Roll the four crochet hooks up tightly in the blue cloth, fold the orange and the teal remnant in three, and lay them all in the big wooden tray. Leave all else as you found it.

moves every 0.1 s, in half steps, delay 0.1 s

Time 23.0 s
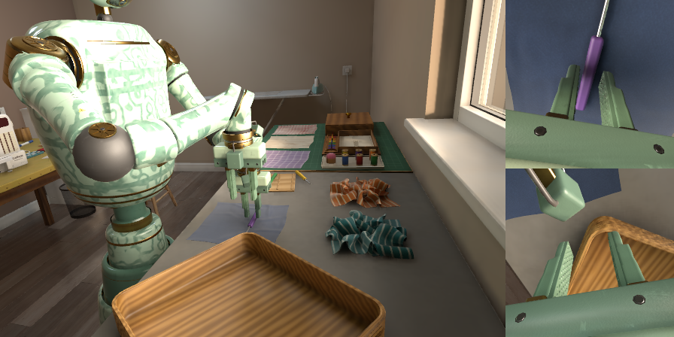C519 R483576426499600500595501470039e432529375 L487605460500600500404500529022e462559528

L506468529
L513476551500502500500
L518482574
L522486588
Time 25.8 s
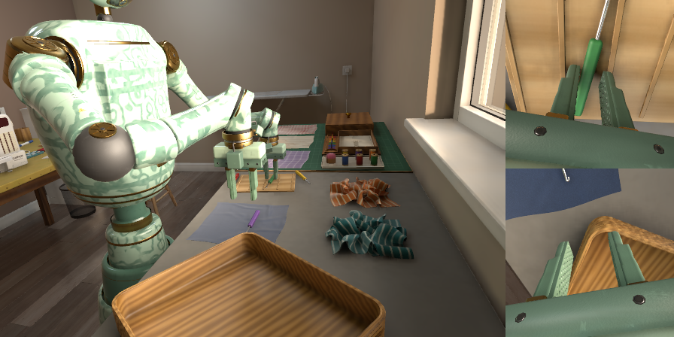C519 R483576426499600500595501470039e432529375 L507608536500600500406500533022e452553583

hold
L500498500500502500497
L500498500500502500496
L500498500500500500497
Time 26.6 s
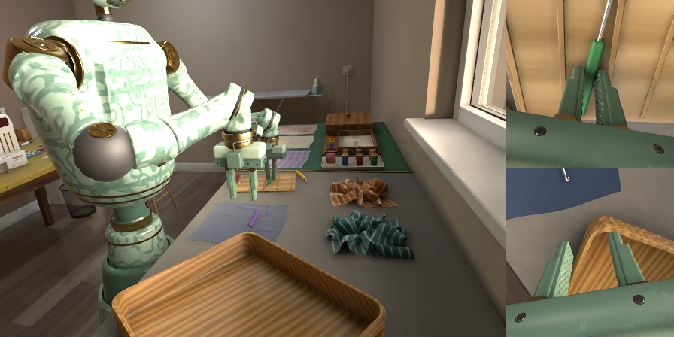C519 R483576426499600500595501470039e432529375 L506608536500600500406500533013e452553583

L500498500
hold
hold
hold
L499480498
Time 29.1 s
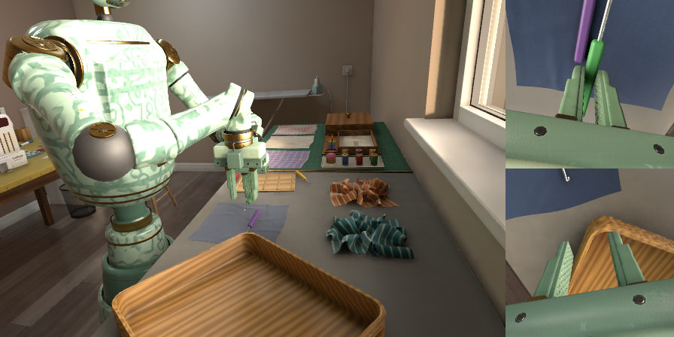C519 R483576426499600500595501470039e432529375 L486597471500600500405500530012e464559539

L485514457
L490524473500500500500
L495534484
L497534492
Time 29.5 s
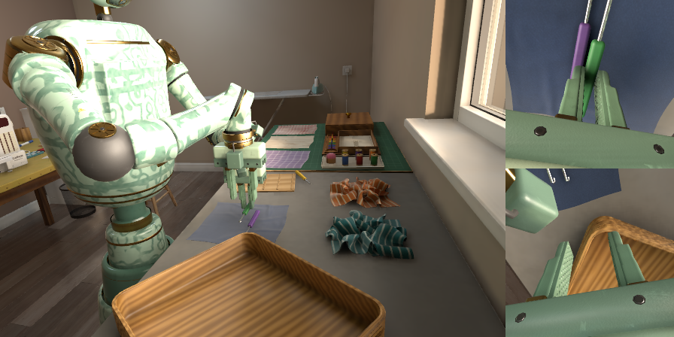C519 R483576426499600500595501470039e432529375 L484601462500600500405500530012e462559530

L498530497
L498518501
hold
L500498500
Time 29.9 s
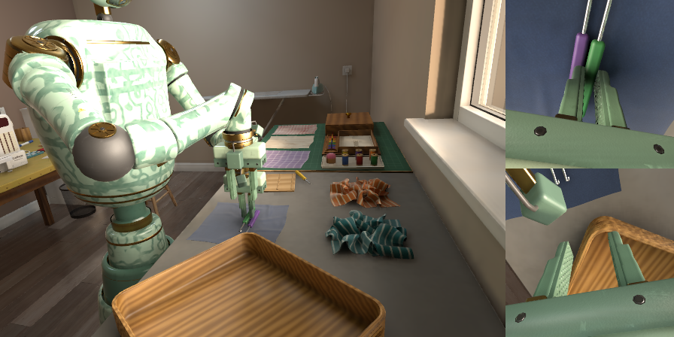C519 R483576426499600500595501470039e432529375 L484607461500600500405500530012e461560530

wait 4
L498502501
hold
L500502500
L500502500
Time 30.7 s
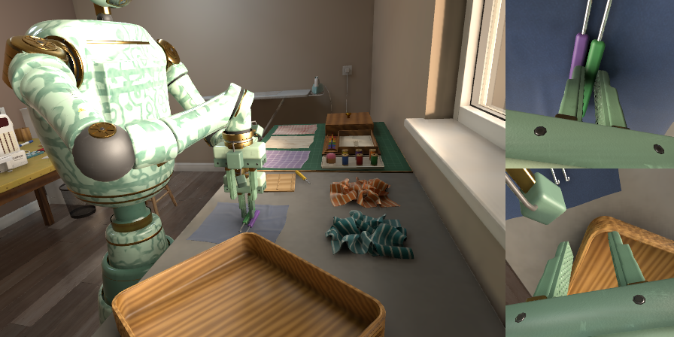C519 R483576426499600500595501470039e432529375 L483607461500600500405500530012e460560530

L500504500
L498504501
L498502501
L498502501
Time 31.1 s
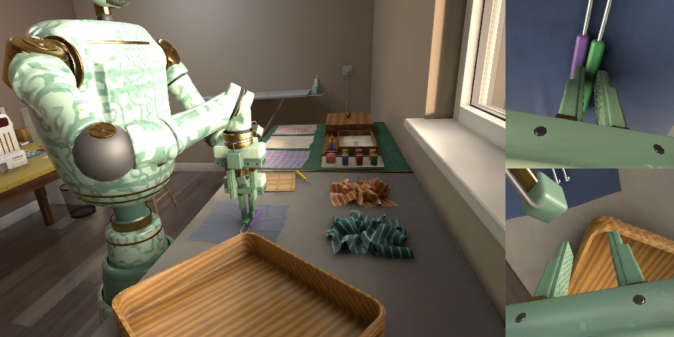C519 R483576426499600500595501470039e432529375 L484608461500600500405500530012e460560530

L500502500
L500504500
L500500500
hold
hold
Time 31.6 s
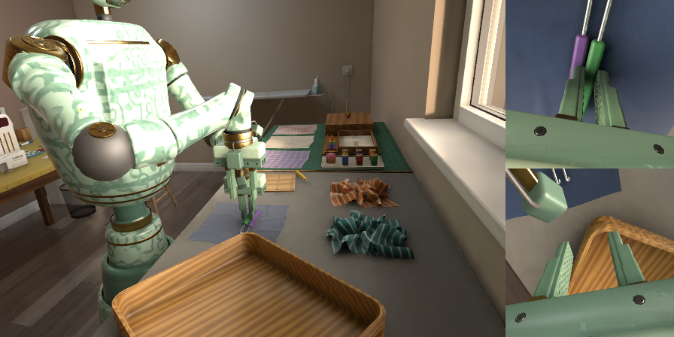C519 R483576426500600500595500470039e432529375 L483608461500600500405500530012e460560530

hold
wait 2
L500498500
L498498501500500500508
hold
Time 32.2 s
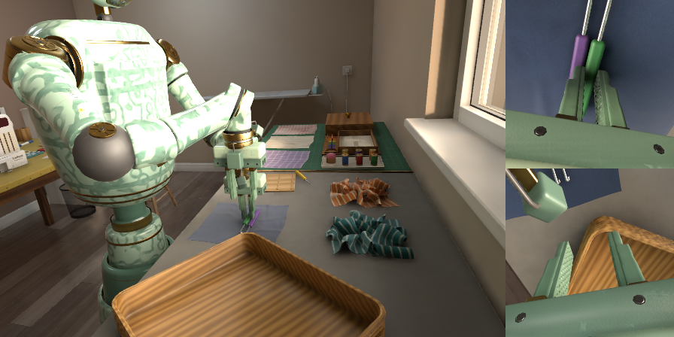C519 R483576426499600500595501470039e432529375 L484608461500600500405500530015e460560530

hold
L500498500
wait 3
L500478500
L500458500
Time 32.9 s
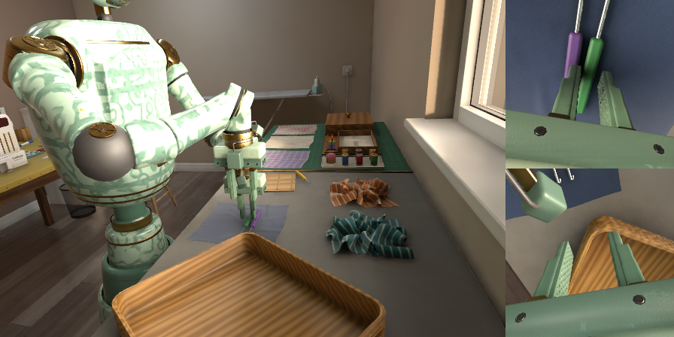C519 R483576426499600500595501470039e432529375 L484608461500600500405500530020e460560530

L501454502502496499500
L504460507502494499500
L513472520500492500500
L523482537500490500500
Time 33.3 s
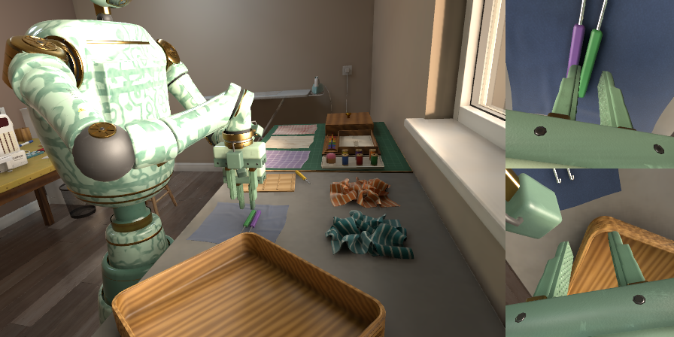C519 R483576426499600500595501470039e432529375 L484599462501600500404501527020e462559530

L534488554500488500500
L542492566500488500500
L548494576500488500500e509496558
L552494583501488502500e507494560
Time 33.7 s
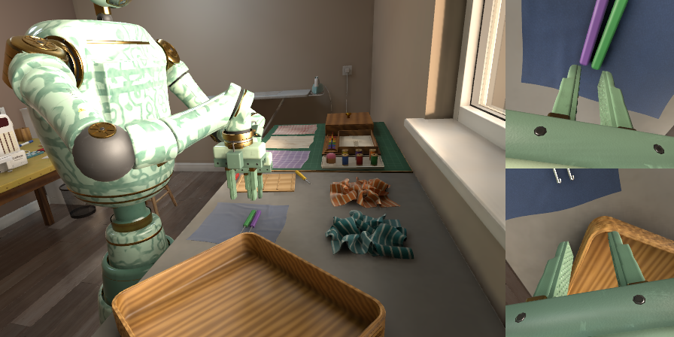C519 R483576426499600500595501470039e432529375 L491596473501600500402501519020e465558539

L554494586501488502500e508490561
L554496586500488500500e505488561
L552498583500488500500e504488554
L550498579500488500500e502488548
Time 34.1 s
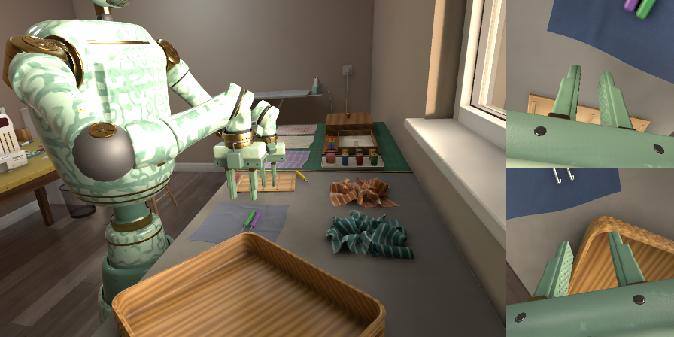C519 R483576426499600500595501470039e432529375 L503595491500600500401500510020e467556552

L548500576502488499500e502488541
L550500575502488499500e502488537
L551502577500488500500
L552504578500488500500
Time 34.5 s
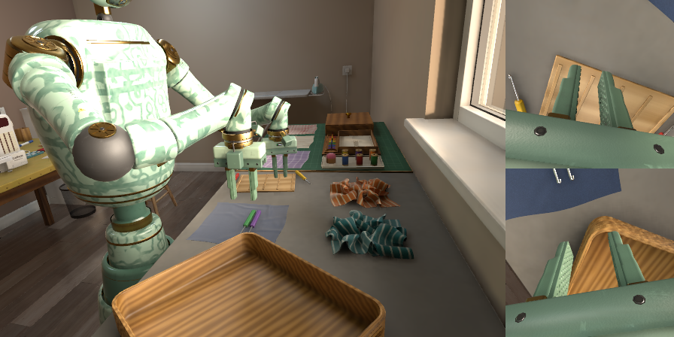C519 R483576426499600500595501470039e432529375 L514595508500600500400500502020e467553561

L553506580500488500500
L554506577500488500500
L549508573502488499500
L542510566502488499500
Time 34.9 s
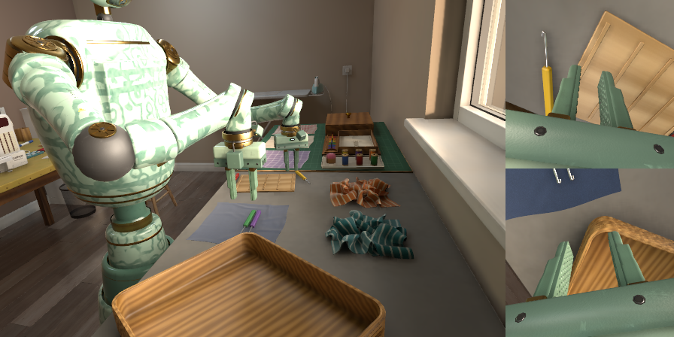C519 R483576426500600500595500470039e432529375 L526596524500600500400499492020e468550568

L534512557501488497500e502496506
L525514543499488498500
L515522528500492500500
L508530516502496499500
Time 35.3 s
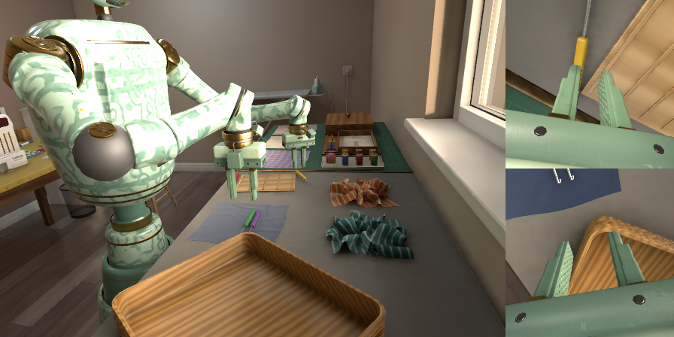C519 R483576426500600500595500470039e432529375 L534599537500600500401500484020e469548570

L501534509502498499500
L499530506
L499518503
hold
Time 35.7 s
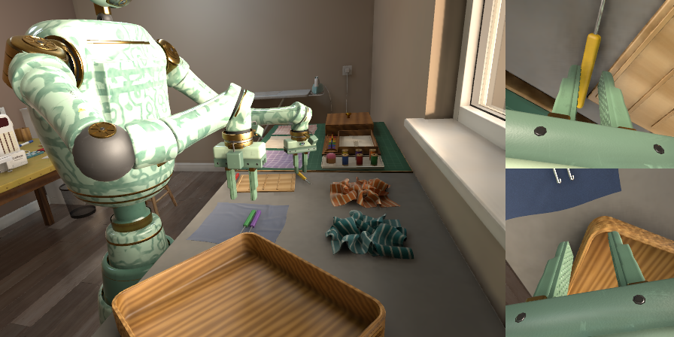C519 R483576426499600500595501470039e432529375 L535606539500600500402500481020e469549569

hold
hold
L500502500
L502506499
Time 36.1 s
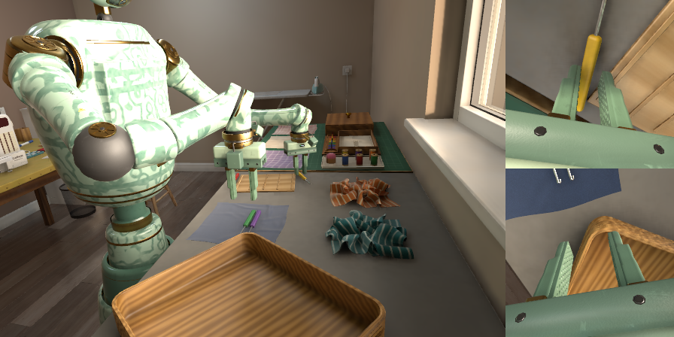C519 R483576426499600500595501470039e432529375 L535607539500600500402500481020e468549569

L501506497
L501506497
L499506498
L499506498
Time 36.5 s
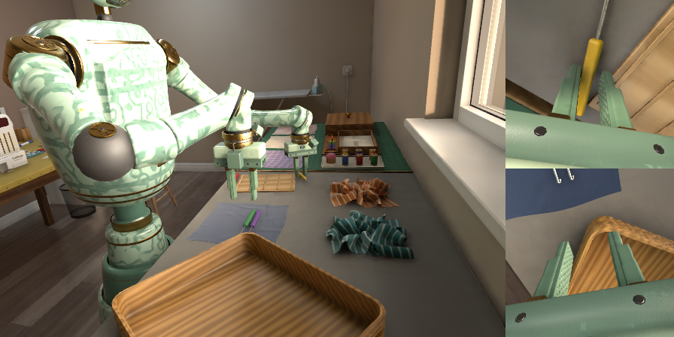C519 R483576426499600500595501470039e432529375 L535608539500600500402500481020e469550568

L500500500
L500496500
hold
hold
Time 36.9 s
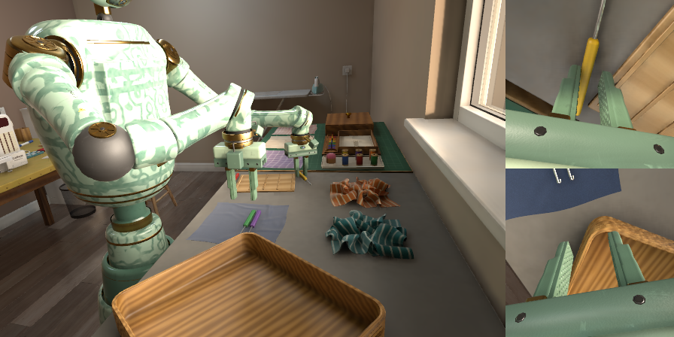C519 R483576426499600500595501470039e432529375 L535608539500600500402500481020e469550568

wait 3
L501498502
L506498501
L506500501
L503502501
L500504500
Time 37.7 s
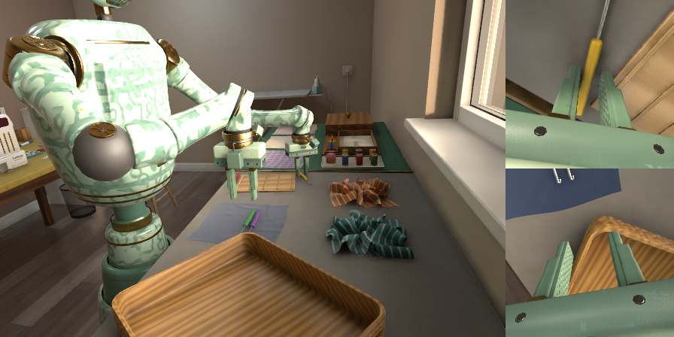C519 R483576426499600500595501470039e432529375 L536608539500600500402500482020e469549567

hold
L498502501
hold
hold
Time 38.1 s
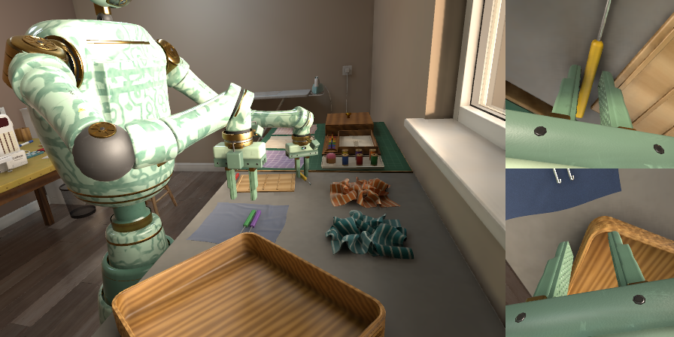C519 R483576426499600500595501470039e432529375 L536609539500600500402500481020e469549567

L500498500500500500497
L500498500500500500496
hold
L499500498500500500497
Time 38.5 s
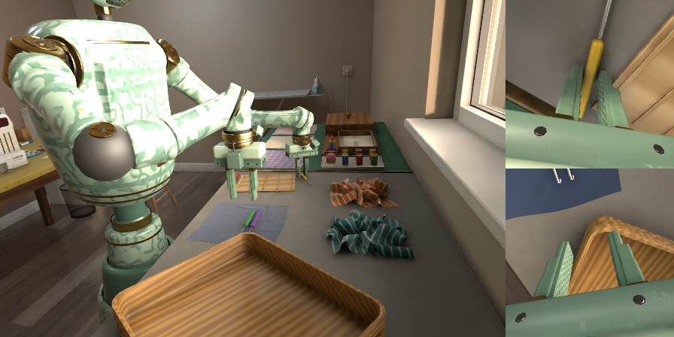C519 R483576426499600500595501470039e432529375 L536609539500600500402500481016e469549567

hold
L498500501500500500497
hold
L498498501500500500497
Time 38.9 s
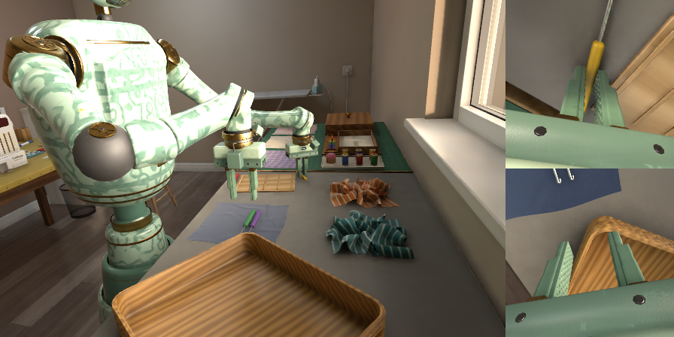C519 R483576426499600500595501470039e432529375 L536609539500600500402500481011e469549567

L500498500
hold
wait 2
L499480498
L498460497
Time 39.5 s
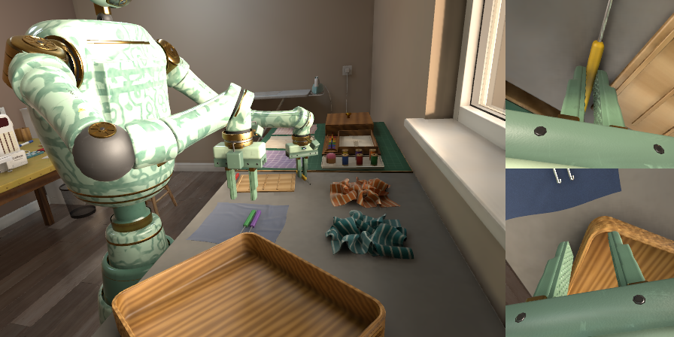C519 R483576426499600500595501470039e432529375 L536609539500600500402500481010e469549567

L498450494
L495452489500502500500
L489466479500506500500
L480480468500510500500
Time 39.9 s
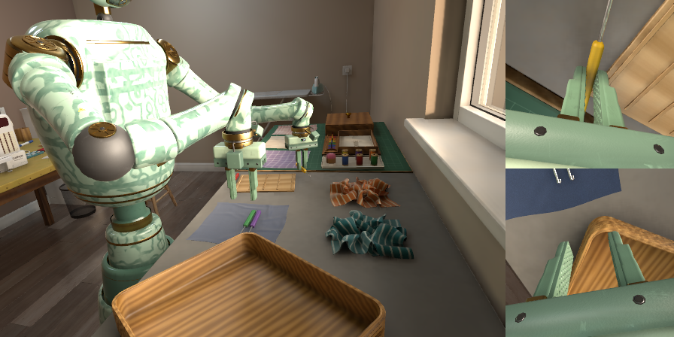C519 R483576426499600500595501470039e432529375 L536600538500600500402500482010e470548569

L468488456500512500500
L458488448500512500500
L452490438498512501500
L447492434498510501500
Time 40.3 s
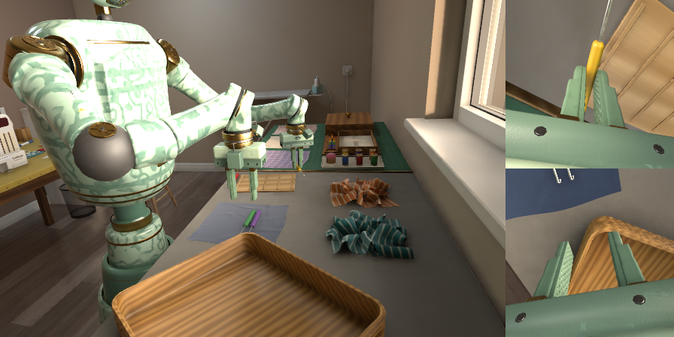C519 R483576426499600500595501470039e432529375 L529597529501600500401501490010e469549568

L442494430500510500500e489518479
L440496427501512502500
L442496428499512503500
L444496429498512501500
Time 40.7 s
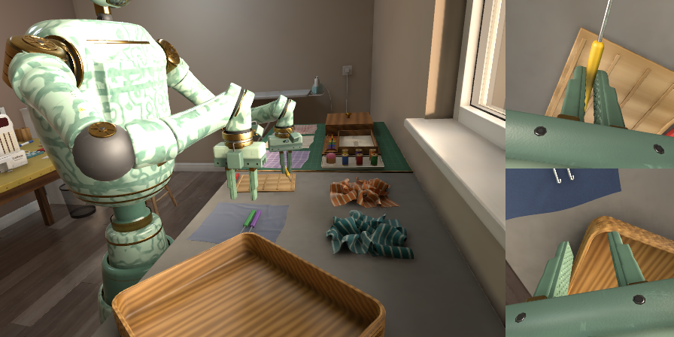C519 R483576426499600500595501470039e432529375 L517595514501600500400501498010e467553565

L446498433500512500500
L448498436500510500500e495516465
L448500436500510500500e493516462
L445502435500512500500e493514459
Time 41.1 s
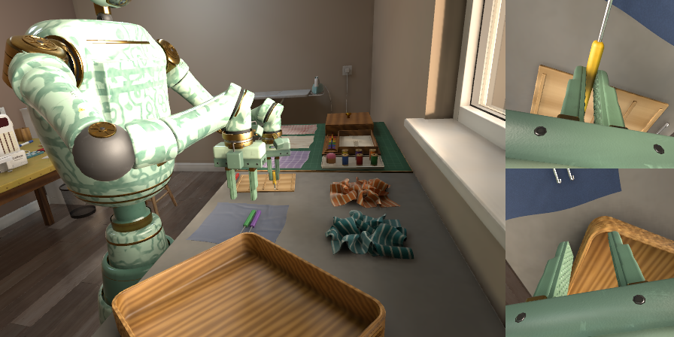C519 R483576427499600500595501470039e432529375 L505595499501600500400501507010e466555558

L443502432500512500500e494512457
L442502430498510501500e492512453
L443504432498510501500e491512451
L444508434500512500500e488512451
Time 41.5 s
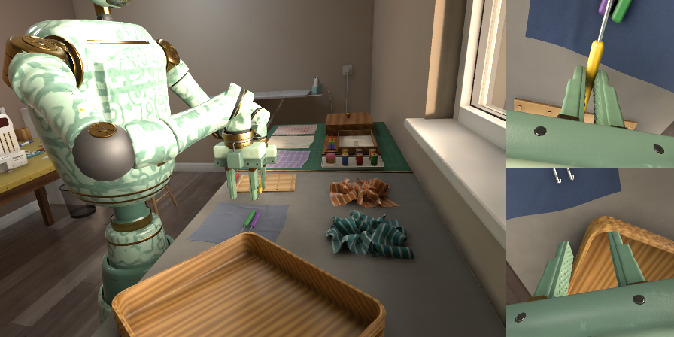C519 R483576426499600500595501470039e432529375 L493596485501600500401501515010e464558549

L449510438500512500500e485510450
L455510443500510500500e485508453
L462512451500510500500e484508460
L470514460498510501500
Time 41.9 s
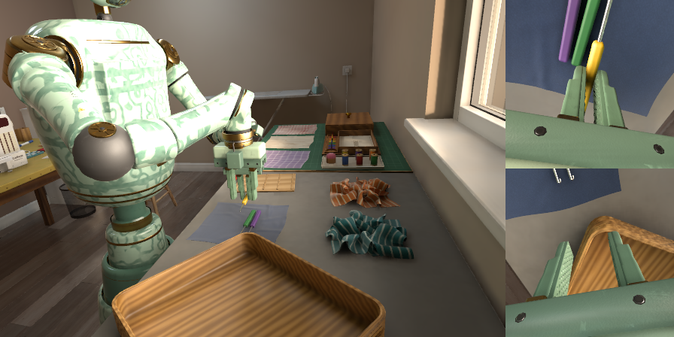C519 R483576426499600500595500470039e432529375 L482598471501600500403500523010e461560538

L482520471498508501500
L491524482500506500500
L494528490
L497528495
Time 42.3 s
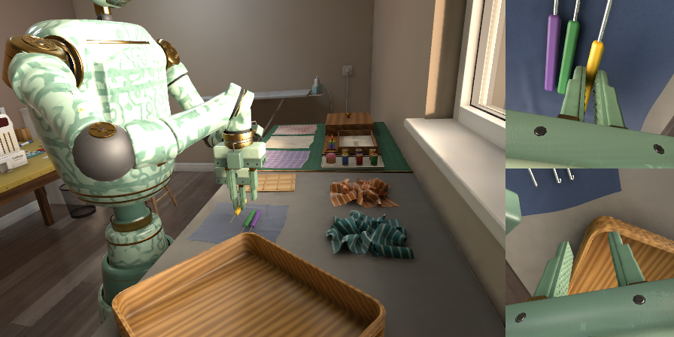C519 R483576426499600500595501470039e432529375 L478602464500600500404500529010e459561533

L499516498
hold
hold
L500500500
L501504502
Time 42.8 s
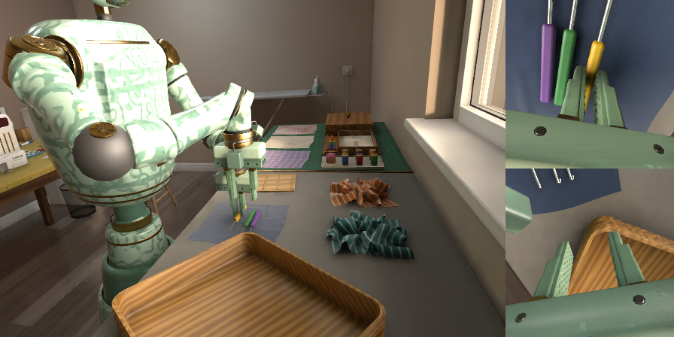C519 R483576426499600500595501470039e432529375 L477606463500600500404500529010e458562532

L501508502
L499510503
L500510500
L502508499
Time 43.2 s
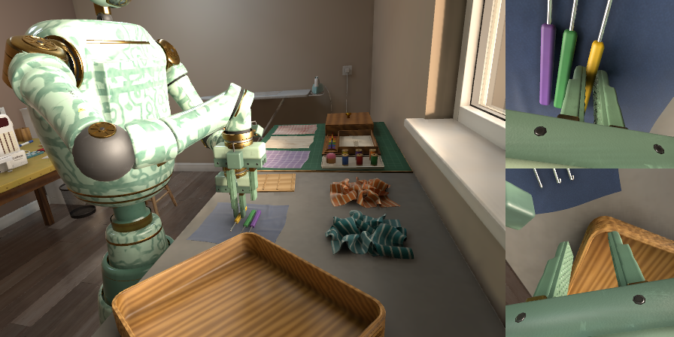C519 R483576426499600500595501470039e432529375 L477608464500600500404500529010e457562533

L503506501
L504502500
L508500497
L510500496
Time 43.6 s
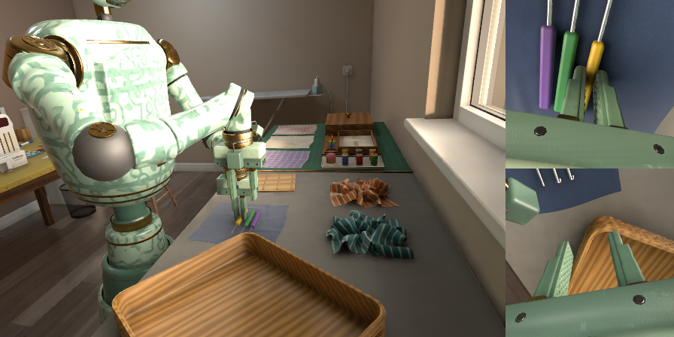C519 R483576426499600500595501470039e432529375 L478609464500600500404500529010e458562532

L506500498
hold
hold
hold
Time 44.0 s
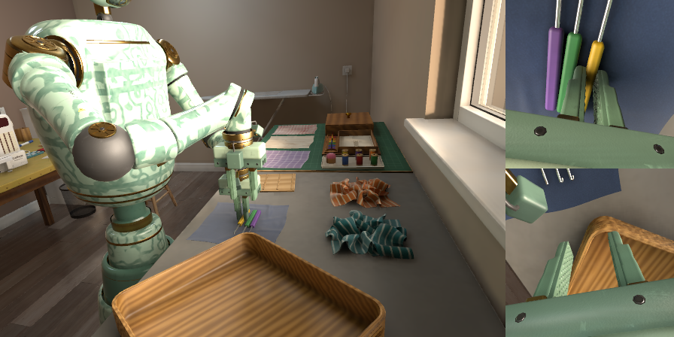C519 R483576426499600500595501470039e432529375 L480609463500600500404500529010e458562532

hold
L500502500
hold
L498502501
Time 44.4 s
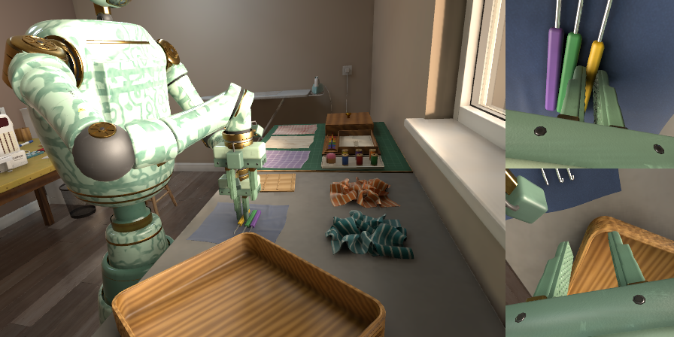C519 R483576426499600500595501470039e432529375 L480609463500600500404500529010e458562532

L500500500
hold
hold
hold
hold
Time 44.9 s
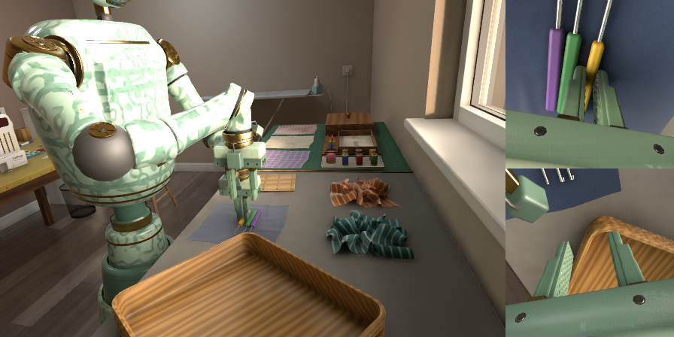C519 R483576426499600500595501470039e432529375 L480609463500600500404500529010e458562532

hold
L497498502498500501506
hold
hold
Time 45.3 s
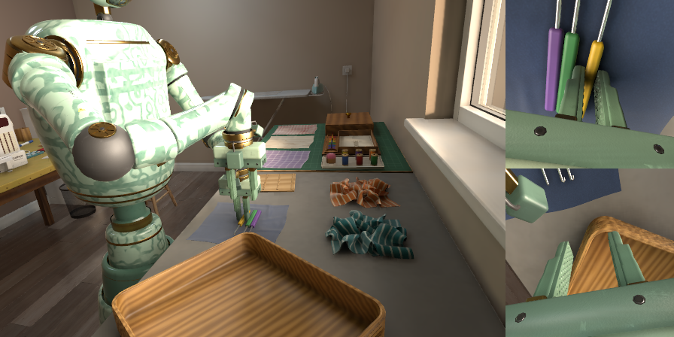C519 R483576426499600500595501470039e432529375 L479609463500600500404500529016e458562532

hold
hold
L500480500
L498460501
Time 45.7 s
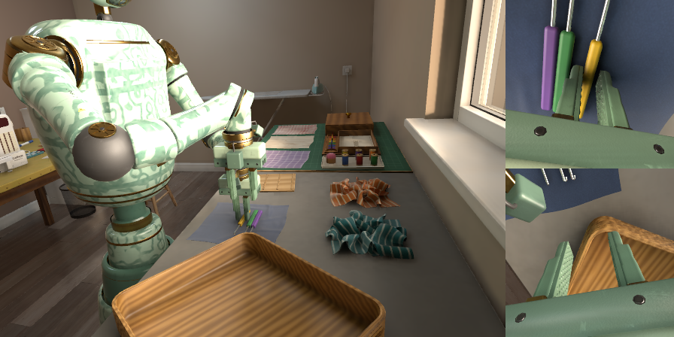C519 R483576426499600500595501470039e432529375 L479609463500600499404500529016e458562532

L499452503
L498458508
L497468525502498499500
L496478545502498499503
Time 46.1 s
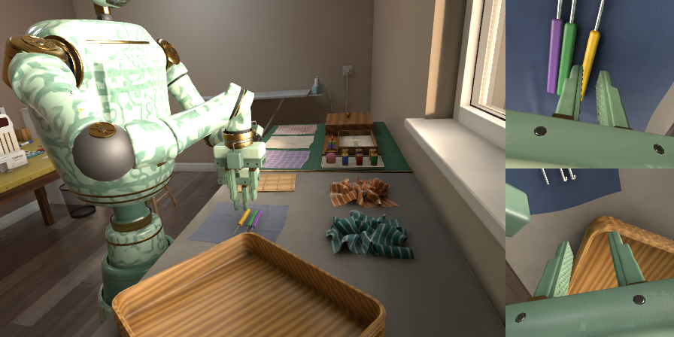C519 R483576426499600500595501470039e432529375 L479601464500600499404500529016e460561533

L492484566500498500500
L492486581
L490490594
L489492602503498501500
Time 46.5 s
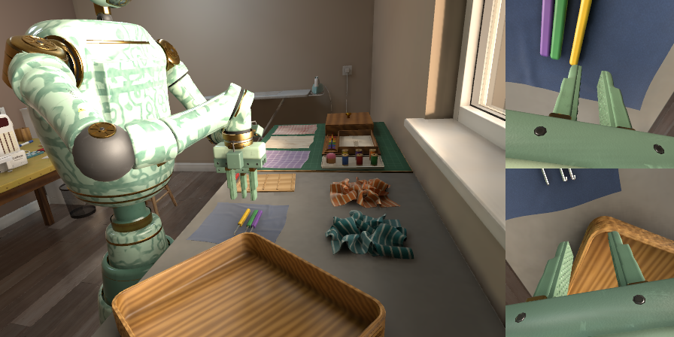C519 R483576426499600500595501470039e432529375 L478596477501600499404501528019e461561545

L487494603
L488496600501498502503
L489500595e468482591
L490500589e462480583
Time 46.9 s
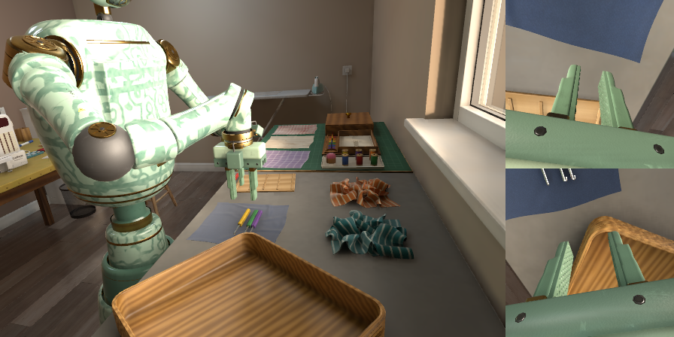C519 R483576426499600500595501470039e432529375 L476595499501600500404501527022e458557567

L488502590e459474585
L486504594503498501500e456464587
L487506596e452456589
L487506596500498500500
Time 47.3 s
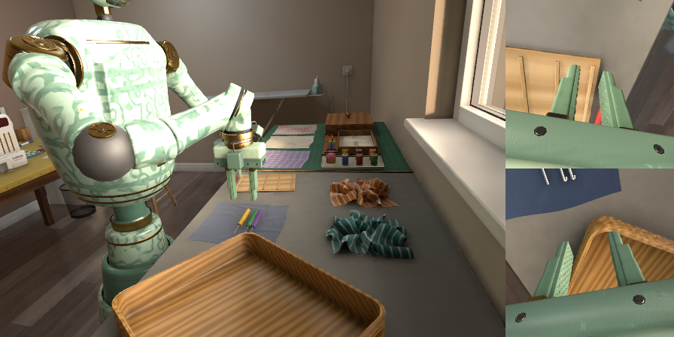C519 R483576426499600500595501470039e432529375 L473595518500600500403500526022e449552586

L487508591
L490508585
L493510571
L496514557500498500500e477452536
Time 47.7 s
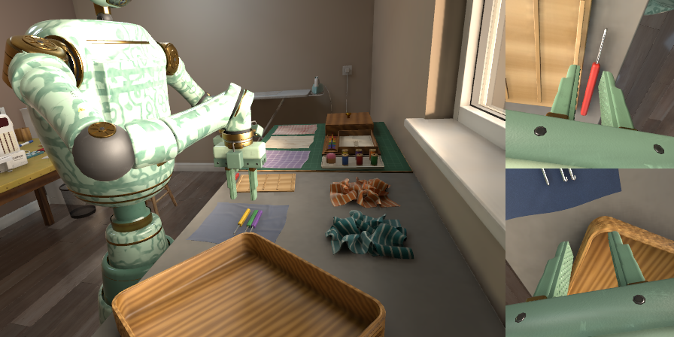C519 R483576427499600500595501470039e432529375 L471597538500600500403500525022e440538604

L498522539
L499528522
L500532512
L500530504
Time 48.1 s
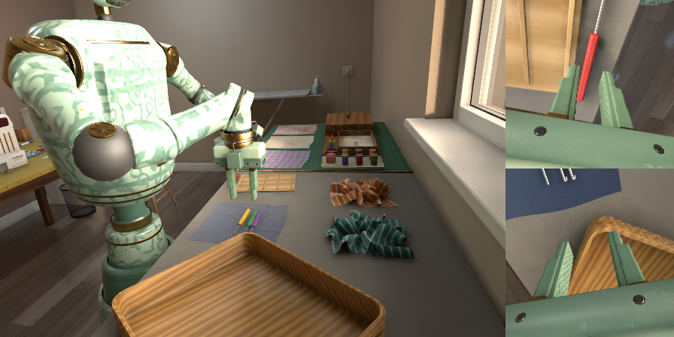C519 R483576427499600500595501470039e432529375 L471601547500600499403501525022e436531609

L501518502
hold
hold
hold
